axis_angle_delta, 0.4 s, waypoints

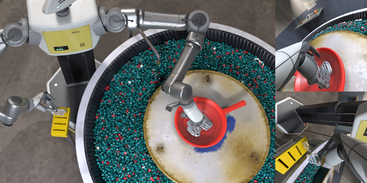R 383 -128 206, 39 67 -63, -92 27 -29, 0, tips 17 41 134, 18 56 136, 7 49 67, -11 46 60. L 603 502 266, 0 1 -100, -81 -58 0, 59, tips 10 0 134, 16 -102 136, 7 -47 80, -11 -43 71. Base. Camera 1008 78 1885, -35 12 -93, 20 98 5

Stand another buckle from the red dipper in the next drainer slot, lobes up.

right position: -0.4 -0.6 -4.3; rotation: -0.58 -0.61 0.54 1.7; thumb: 0.2 2.0 -0.8; index: 0.4 -2.1 -1.0; middle: 0.0 0.0 0.0; ring: 0.0 0.0 0.0
left position: -0.2 3.9 -0.2; rotation: 0.87 0.49 -0.10 9.3; gripper: 5.9; thumb: 0.0 0.0 0.0; index: 0.0 0.1 0.0; middle: 0.0 0.0 0.0; ring: 0.0 0.0 0.0
base: 0.0 0.0 0.0
